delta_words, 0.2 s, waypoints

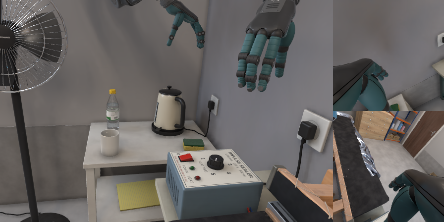R 194 83 439, 9 100 1, -63 6 -77, 96, tips 15 -12 123, 21 106 124, 4 106 125, -13 107 122. L 70 67 870, 2 99 -11, -97 -1 -25, 96, tips 15 12 123, 21 -106 124, 4 -106 125, -13 -107 122. Base. Camera 1075, 2 34 94, 100 -6 0

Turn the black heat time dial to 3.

R down 20 L down 20 B500500500
